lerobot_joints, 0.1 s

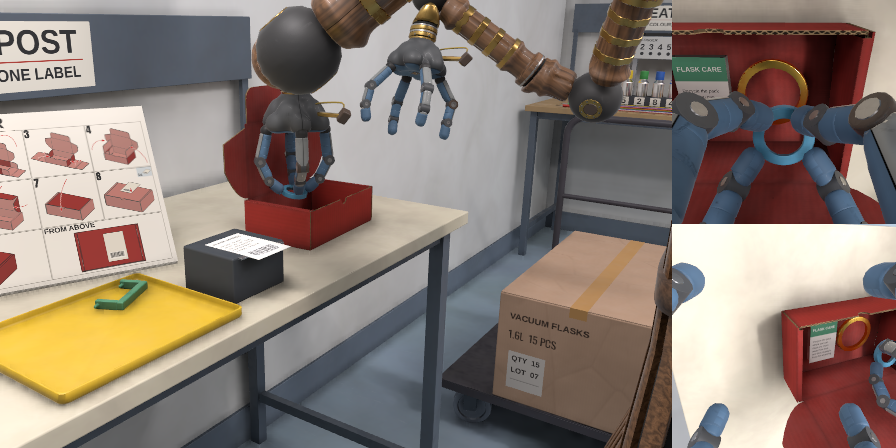R joints 65 27 -71 120 52 -116 -11, 548 -205 1059, 0 34 -94, 71 66 24, 159, tips 0 -89 179, 89 0 179, 0 89 179, -89 0 179. L joints 29 51 -84 90 51 -95 14, 660 44 957, 0 0 -100, -73 69 0, 37, tips 0 21 177, 25 0 177, 2 -36 178, -35 2 178. Torso joints 533. Base. Camera -103 1083 1264, 52 -80 -29, -84 -54 0
{"right_j1.pos": 65.4, "right_j2.pos": 27.0, "right_j3.pos": -70.9, "right_j4.pos": 120.2, "right_j5.pos": 52.1, "right_j6.pos": -115.6, "right_j7.pos": -11.5, "right_grip.pos": 81, "right_thumb_x.pos": 0.0, "right_thumb_y.pos": -89.2, "right_thumb_z.pos": 179.2, "right_index_x.pos": 89.0, "right_index_y.pos": 0.0, "right_index_z.pos": 179.3, "right_middle_x.pos": 0.1, "right_middle_y.pos": 89.2, "right_middle_z.pos": 179.4, "right_ring_x.pos": -88.9, "right_ring_y.pos": 0.2, "right_ring_z.pos": 179.4, "left_j1.pos": 29.0, "left_j2.pos": 50.9, "left_j3.pos": -83.9, "left_j4.pos": 90.5, "left_j5.pos": 50.6, "left_j6.pos": -95.1, "left_j7.pos": 14.0, "left_grip.pos": 19, "left_thumb_x.pos": 0.0, "left_thumb_y.pos": 21.4, "left_thumb_z.pos": 176.6, "left_index_x.pos": 24.8, "left_index_y.pos": -0.5, "left_index_z.pos": 177.3, "left_middle_x.pos": 2.2, "left_middle_y.pos": -35.6, "left_middle_z.pos": 177.6, "left_ring_x.pos": -35.0, "left_ring_y.pos": 1.7, "left_ring_z.pos": 177.9, "t1.pos": 532.6, "forward.pos": 0.0, "left.pos": 0.0, "turn_left.pos": 0.0}

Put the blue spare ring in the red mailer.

{"right_j1.pos": 65.4, "right_j2.pos": 27.0, "right_j3.pos": -70.9, "right_j4.pos": 120.2, "right_j5.pos": 52.1, "right_j6.pos": -115.6, "right_j7.pos": -11.5, "right_grip.pos": 81, "right_thumb_x.pos": 0.0, "right_thumb_y.pos": -89.3, "right_thumb_z.pos": 179.2, "right_index_x.pos": 89.4, "right_index_y.pos": 0.0, "right_index_z.pos": 179.2, "right_middle_x.pos": 0.1, "right_middle_y.pos": 89.6, "right_middle_z.pos": 179.4, "right_ring_x.pos": -89.3, "right_ring_y.pos": 0.2, "right_ring_z.pos": 179.3, "left_j1.pos": 28.0, "left_j2.pos": 49.6, "left_j3.pos": -84.4, "left_j4.pos": 88.1, "left_j5.pos": 49.1, "left_j6.pos": -92.9, "left_j7.pos": 13.5, "left_grip.pos": 12, "left_thumb_x.pos": 0.0, "left_thumb_y.pos": 20.7, "left_thumb_z.pos": 177.1, "left_index_x.pos": 21.2, "left_index_y.pos": 0.0, "left_index_z.pos": 175.6, "left_middle_x.pos": -0.1, "left_middle_y.pos": -31.6, "left_middle_z.pos": 176.4, "left_ring_x.pos": -28.8, "left_ring_y.pos": -0.4, "left_ring_z.pos": 175.9, "t1.pos": 532.6, "forward.pos": 0.1, "left.pos": 0.0, "turn_left.pos": 0.0}
